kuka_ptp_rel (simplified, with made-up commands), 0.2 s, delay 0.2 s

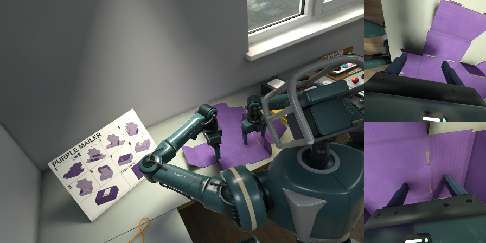R joints 88 18 -91 86 -93 87 -120, 479 -30 815, 2 0 -100, 16 -99 0, 89. L joints 89 48 -79 112 -87 99 -23, 418 191 886, 0 0 -100, 100 7 0, 88. Torso joints 269. Base. Camera -367 358 1698, 79 -6 -61, -22 -96 -19

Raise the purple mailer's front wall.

R: PTP_REL {A1 -0.09, A2 -0.17, A3 -0.02, A4 -0.45, A5 0.05, A6 0.00, A7 -0.28}
R: GRIP(89.5)
L: PTP_REL {A1 -1.04, A2 -2.37, A3 -0.74, A4 -1.12, A5 -1.28, A6 -1.05, A7 1.09}
